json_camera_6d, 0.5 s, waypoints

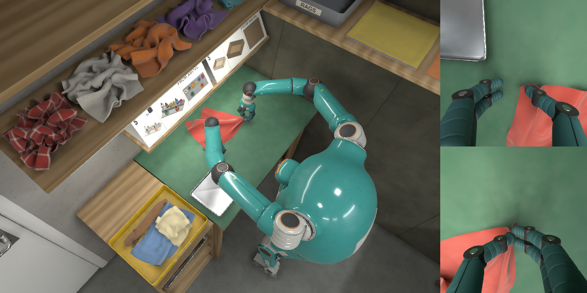R 140 -162 1712, -2 51 86, 86 45 -25, 0, tips 0 -6 143, 12 5 145, -12 6 145. L -24 26 1613, 6 55 83, -79 -49 38, 35, tips 0 27 145, 12 -25 147, -12 -25 147. Base. Camera 1422, 1 -51 -86
{"right": {"position": [0.140, -0.162, 1.712], "rotation": [0.516, -0.731, 0.446, 0.856, 0.451, -0.251], "gripper": 0.000, "thumb": [0.000, -0.006, 0.143], "index": [0.012, 0.005, 0.145], "middle": [-0.012, 0.006, 0.145]}, "left": {"position": [-0.024, 0.026, 1.613], "rotation": [-0.617, 0.677, -0.403, -0.785, -0.490, 0.379], "gripper": 0.035, "thumb": [0.000, 0.027, 0.145], "index": [0.012, -0.025, 0.147], "middle": [-0.012, -0.025, 0.147]}, "base": [0.000, 0.000, 0.000]}

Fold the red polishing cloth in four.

{"right": {"position": [0.136, -0.155, 1.712], "rotation": [0.516, -0.731, 0.446, 0.856, 0.451, -0.252], "gripper": 0.000, "thumb": [0.000, 0.004, 0.138], "index": [0.012, -0.003, 0.141], "middle": [-0.012, -0.003, 0.140]}, "left": {"position": [-0.048, -0.011, 1.611], "rotation": [-0.641, 0.654, -0.401, -0.767, -0.554, 0.323], "gripper": 0.039, "thumb": [0.000, 0.029, 0.146], "index": [0.012, -0.027, 0.147], "middle": [-0.012, -0.027, 0.147]}, "base": [0.000, 0.000, 0.000]}
